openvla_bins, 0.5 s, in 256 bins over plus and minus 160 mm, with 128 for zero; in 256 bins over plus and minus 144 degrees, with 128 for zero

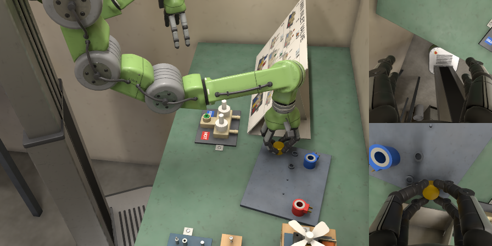R 277 64 1164, 9 72 69, -99 12 -1, 7, tips 19 -10 146, 18 13 146, -18 13 146, -18 -11 146. L -26 -312 1373, 9 72 69, 25 65 -71, 126, tips 18 74 147, 18 -74 147, -18 -74 147, -18 74 147. Base. Camera 908, -9 -72 -69

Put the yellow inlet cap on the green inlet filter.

127 121 121 128 128 128 0 128 126 129 128 130 129 128 131 129 128 126 129 128 128 128 128 128 128 255 128 128 128 128 128 128 128 128 128 128 128 128 128 128 128
